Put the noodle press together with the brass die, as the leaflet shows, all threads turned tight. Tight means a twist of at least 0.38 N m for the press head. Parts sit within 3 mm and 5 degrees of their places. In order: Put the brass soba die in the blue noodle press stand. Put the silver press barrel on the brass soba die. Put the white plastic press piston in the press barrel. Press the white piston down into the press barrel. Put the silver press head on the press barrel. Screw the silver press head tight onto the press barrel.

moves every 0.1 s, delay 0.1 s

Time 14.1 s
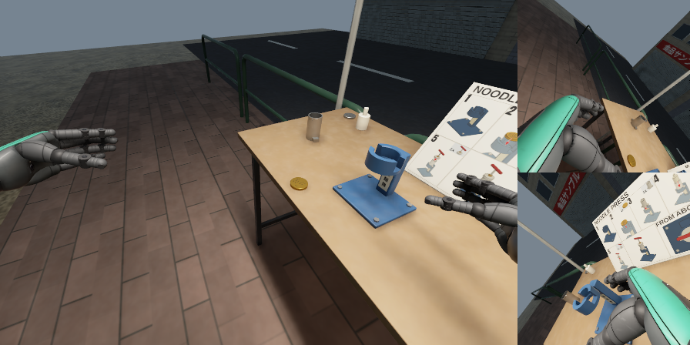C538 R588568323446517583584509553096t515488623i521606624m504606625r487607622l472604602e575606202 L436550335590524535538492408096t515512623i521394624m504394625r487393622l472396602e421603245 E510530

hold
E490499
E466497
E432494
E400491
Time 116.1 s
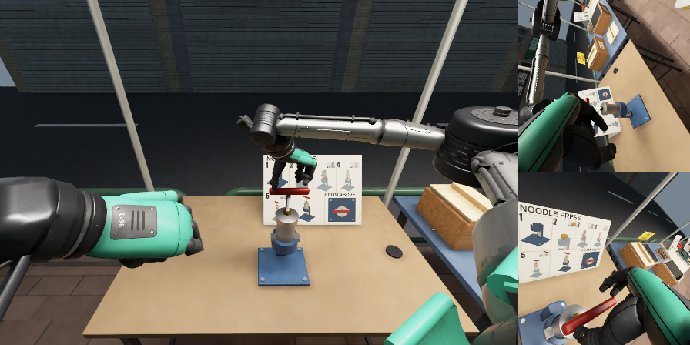C532 R526583375499600502577500564064t534507623i524584625m500588624r490540566l479539560e584533323 L475566304488586549403500475011t515472624i515435625m506457574r490460566l479461560e396564236 E470531

R521484494510490501500t488499500i500501500m504497500r500500501l501500500
R527488492512490501500i500505500l500500501
R529490491513491501500m501502501r500500502
R529491491514491502500
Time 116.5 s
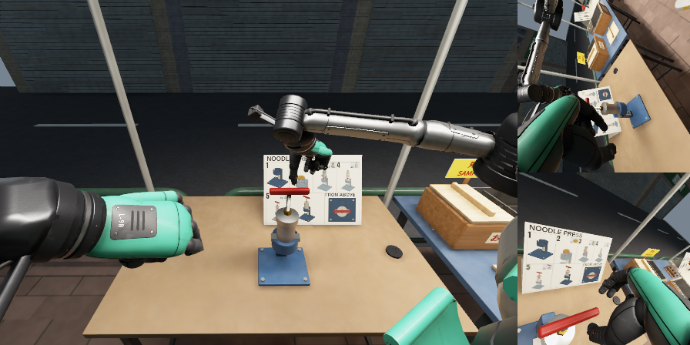C532 R534575373498599514566491574054t516514624i523582625m506584625r490540566l479539559e597533315 L475566304488586549403500475011t515472624i515435625m506457574r490460566l479461560e396564236 E470531

R527491492514491502500
R524492493512492501500
R520493494510493501500
R514495496507495501500
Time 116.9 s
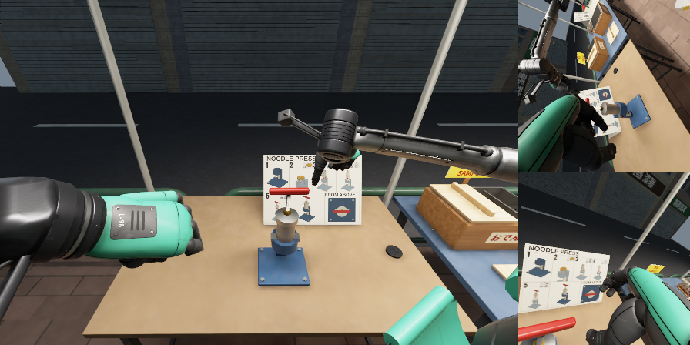C532 R545571371493594533557477579060t515509624i523584625m506585625r490540566l478539559e612539299 L475566304488586549403500475011t515472624i515435625m506457574r490460566l479461560e396564237 E470531

R509497497505497500500
hold
hold
hold
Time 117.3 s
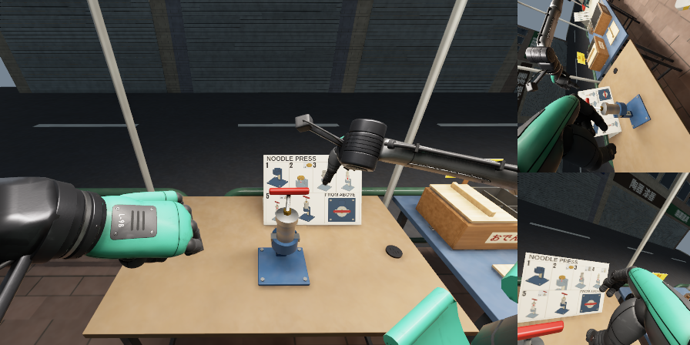C532 R550569370490591540553470580060t515509624i523584625m506584625r490540566l478539559e617541291 L475566304488586549403500475011t515472624i515435625m506457574r490460566l479461560e396564237 E470531

hold
hold
R500499500
hold
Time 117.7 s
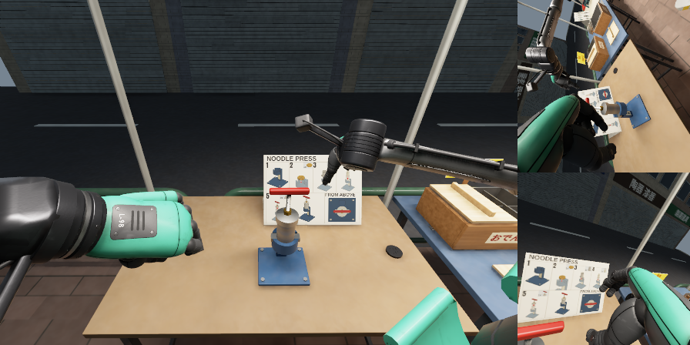C532 R550569370491591540553470580060t515509624i523584625m506584625r490540566l478539559e617541291 L475566304488586549403500475011t515472624i515435625m506457574r490460566l479461560e396564237 E470531

hold
hold
hold
hold
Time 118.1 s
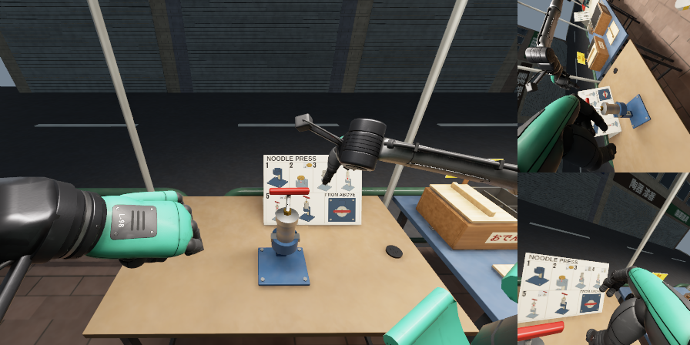C532 R550569370491591540553470580060t515509624i523584625m506584625r490540566l478539559e617541291 L475566304488586549403500475011t515472624i515435625m506457574r490460566l479461560e396564237 E470531

done
